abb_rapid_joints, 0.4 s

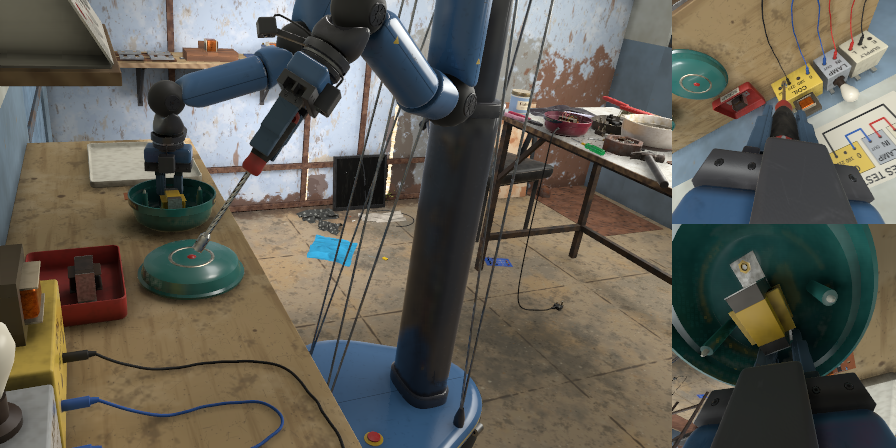R joints -11 17 60 0 -77 -65, 516 -132 826, 0 0 -100, 97 -24 0, 24. L joints 28 -8 134 8 -89 120, 449 375 1107, 59 16 -79, 42 78 47, 33. Torso joints 828. Base. Camera 665 1119 1350, -37 -83 -41, -93 37 8
T_ROB_R: MoveAbsJ [-10.9,17.1,60.0,0.0,-77.2,-65.3], vmax, fine, tool0;
T_ROB_R: g_MoveTo 23.9;
T_ROB_L: MoveAbsJ [27.5,-7.6,133.5,7.6,-88.8,119.9], vmax, fine, tool0;
T_ROB_L: g_MoveTo 32.9;
Set_torso [827.9];
Set_base [0.0,0.0,0.0];

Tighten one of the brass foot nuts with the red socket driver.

T_ROB_R: MoveAbsJ [-10.7,16.5,63.1,0.0,-79.5,-72.5], vmax, fine, tool0;
T_ROB_R: g_MoveTo 24.0;
T_ROB_L: MoveAbsJ [20.1,-7.6,133.9,2.9,-91.4,120.1], vmax, fine, tool0;
T_ROB_L: g_MoveTo 0.2;
Set_base [0.1,-0.1,0.0];
